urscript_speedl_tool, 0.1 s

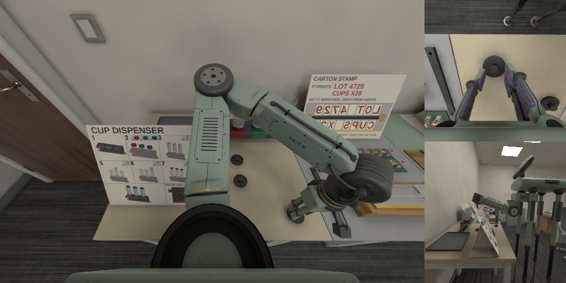R 289 496 122, 0 100 0, -100 0 0, 38. Base. Head 0 50. Camera 555, 0 77 64, 100 0 0

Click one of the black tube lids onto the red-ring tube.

speedl(in_tool([0.002, -0.010, 0.081, 0.00, 0.00, 0.00]), a=5)
rq_move(174)
set_base([0.000, 0.000, 0.00])
set_head([0.00, 0.00])
